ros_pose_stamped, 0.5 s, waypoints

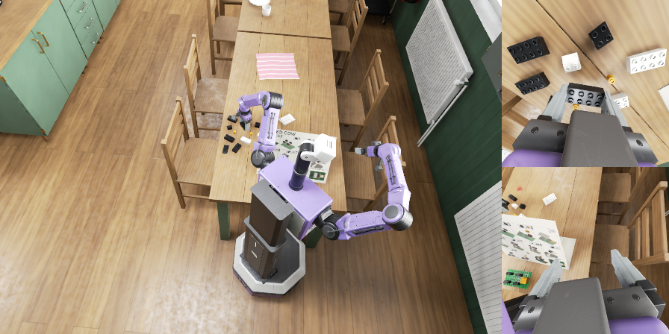R 505 -70 1091, 31 57 -76, 88 -48 0, 94. L 275 632 811, 1 0 -100, -15 -99 0, 62. Base. Camera -642 -405 2431, 38 39 -84, 76 -65 4
right_pose: {position: {x: 0.5053, y: -0.0697, z: 1.0912}, orientation: {x: -0.807, y: -0.479, z: -0.296, w: 0.177}}
right_gripper: {position: 0.0940}
left_pose: {position: {x: 0.2750, y: 0.6324, z: 0.8106}, orientation: {x: 0.997, y: -0.077, z: 0.003, w: 0.000}}
left_gripper: {position: 0.0623}
base: {forward: 0.0000, left: 0.0000, turn_left: 0.000}

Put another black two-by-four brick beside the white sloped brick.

right_pose: {position: {x: 0.5055, y: -0.0701, z: 1.0911}, orientation: {x: -0.807, y: -0.479, z: -0.296, w: 0.176}}
left_pose: {position: {x: 0.2635, y: 0.6432, z: 0.7691}, orientation: {x: 0.998, y: -0.067, z: 0.002, w: 0.000}}
left_gripper: {position: 0.0524}
